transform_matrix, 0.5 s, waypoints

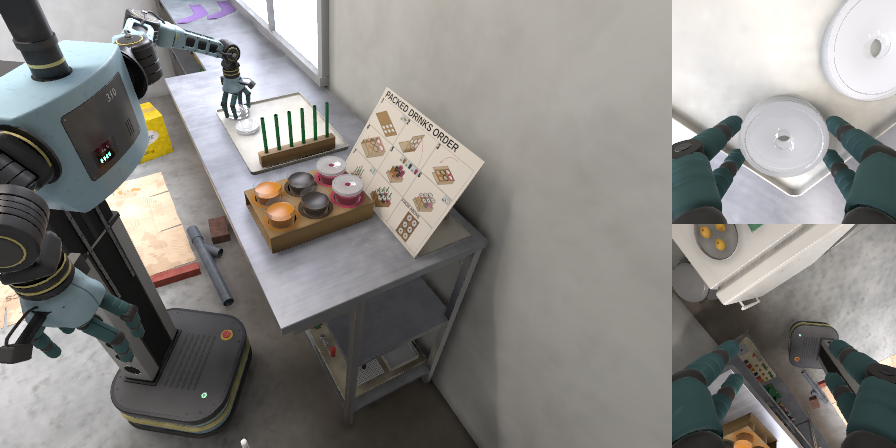R 307 -412 1189, 0 0 -100, -100 -9 0, 84, tips 18 -50 132, 19 50 131, -19 50 131, -19 -50 131. L 106 704 921, 0 0 -100, -23 -97 0, 77, tips 19 47 131, 19 -47 131, -19 -47 131, -19 48 132. Base. Camera 673 -648 1698, -9 71 -70, 99 14 1
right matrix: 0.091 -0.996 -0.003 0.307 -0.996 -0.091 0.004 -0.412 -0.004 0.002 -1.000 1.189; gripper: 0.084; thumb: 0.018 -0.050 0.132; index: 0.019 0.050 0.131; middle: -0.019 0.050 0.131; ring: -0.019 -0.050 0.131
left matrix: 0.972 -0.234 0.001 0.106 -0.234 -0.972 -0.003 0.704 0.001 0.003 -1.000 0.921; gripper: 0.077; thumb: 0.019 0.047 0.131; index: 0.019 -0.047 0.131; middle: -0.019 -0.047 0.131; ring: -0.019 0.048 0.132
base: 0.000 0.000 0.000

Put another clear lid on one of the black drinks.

right matrix: 0.089 -0.996 -0.003 0.308 -0.996 -0.089 0.009 -0.413 -0.009 0.002 -1.000 1.188; gripper: 0.083; middle: -0.019 0.050 0.132
left matrix: 0.972 -0.234 0.000 0.120 -0.234 -0.972 -0.002 0.684 0.001 0.002 -1.000 1.036; gripper: 0.062; thumb: 0.019 0.044 0.131; index: 0.019 -0.043 0.132; middle: -0.019 -0.042 0.132; ring: -0.019 0.043 0.132
